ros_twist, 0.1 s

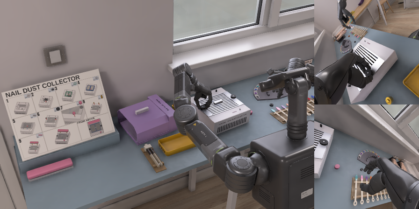R 519 -330 150, 0 0 -100, 91 -41 0, 38, tips 15 20 124, 23 74 125, 6 74 126, -10 40 66, -21 39 60. L 642 18 102, 0 0 -100, 27 96 0, 15, tips 18 -30 124, 24 -62 125, 4 -59 125, -10 -43 56, -22 -42 51. Base. Camera -550 809 1099, 75 -34 -57, -43 -90 -2

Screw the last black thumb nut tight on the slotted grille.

right_twist: {linear: {x: 0.000, y: 0.000, z: 0.000}, angular: {x: 0.00, y: 0.00, z: 0.00}}
right_gripper: {position: 0.038}
right_thumb: {thumb_x: 0.000, thumb_y: 0.000, thumb_z: 0.000}
right_index: {index_x: 0.000, index_y: 0.000, index_z: 0.000}
right_middle: {middle_x: 0.000, middle_y: 0.000, middle_z: 0.000}
right_ring: {ring_x: 0.000, ring_y: 0.000, ring_z: 0.000}
right_little: {little_x: 0.000, little_y: 0.000, little_z: 0.000}
left_twist: {linear: {x: 0.000, y: 0.000, z: 0.000}, angular: {x: 0.00, y: 0.00, z: 0.00}}
left_gripper: {position: 0.001}
left_thumb: {thumb_x: -0.010, thumb_y: -0.001, thumb_z: 0.009}
left_index: {index_x: 0.000, index_y: 0.000, index_z: 0.000}
left_middle: {middle_x: 0.000, middle_y: 0.000, middle_z: 0.000}
left_ring: {ring_x: 0.000, ring_y: 0.000, ring_z: 0.000}
left_little: {little_x: 0.000, little_y: 0.000, little_z: 0.000}
cmd_vel: {linear: {x: 0.000, y: 0.000}, angular: {z: 0.00}}
